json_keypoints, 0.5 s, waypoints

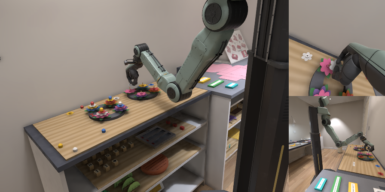R 472 -516 80, -1 0 -100, 50 -87 0, 2, tips 22 41 129, 24 69 131, 8 54 76, -14 51 67. Base. Camera 324 800 514, 6 -93 -37, -100 -4 -6
{"arm": {"points": [473.2, -516.3, 199.9, 467.0, -506.8, 80.0, 477.7, -525.6, 79.9], "thumb": [22.1, 40.5, 129.1], "index": [24.3, 69.0, 130.7], "middle": [8.1, 53.6, 75.5], "ring": [-13.5, 51.4, 67.3]}, "base": [0.0, 0.0, 0.000]}

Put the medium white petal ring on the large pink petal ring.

{"arm": {"points": [492.4, -510.3, 197.5, 487.2, -502.2, 77.4, 497.3, -519.4, 77.5], "thumb": [22.7, 46.0, 126.5], "index": [25.3, 63.7, 128.1], "middle": [8.2, 52.8, 76.2], "ring": [-13.5, 51.0, 67.5]}}
